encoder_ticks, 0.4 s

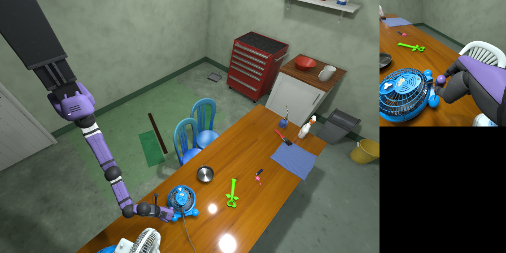R joints 10 42 50 -64 -49 43, 627 108 991, -19 39 -90, 93 36 -4, 1, tips 16 31 121, 16 63 122, 7 32 70, -8 28 64, -17 31 56. Torso joints 409. Base. Camera 967 -40 2238, -48 44 -76, 68 73 0
2159,2524,2622,1318,1491,2535,1,16,31,121,16,63,122,7,32,70,-8,28,64,-17,31,56,409,0,0,2048

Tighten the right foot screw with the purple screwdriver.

2159,2526,2605,1331,1498,2516,0,21,68,101,24,23,103,7,32,70,-8,29,63,-16,31,57,409,0,0,2048
